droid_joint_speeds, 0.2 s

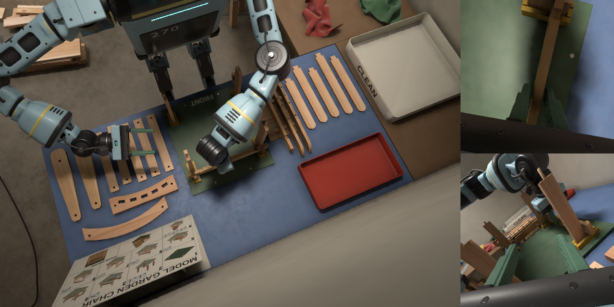R joints 79 79 -96 115 13 37 -114, 396 -220 150, 31 95 -9, 86 -32 -39, 60. L joints 107 -4 -109 60 -90 86 156, 527 2 57, -1 27 -96, 100 1 -1, 22. Torso joints 450. Base. Camera 782 -126 1112, -25 13 -96, 38 93 3

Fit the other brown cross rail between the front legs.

[0.00, 0.00, 0.00, 0.00, 0.00, 0.00, 0.00, 0.46, 0.12, -0.01, 0.08, 0.04, 0.07, 0.12, 0.02, 0.80, 0.000, 0.000, 0.000, 0.00]
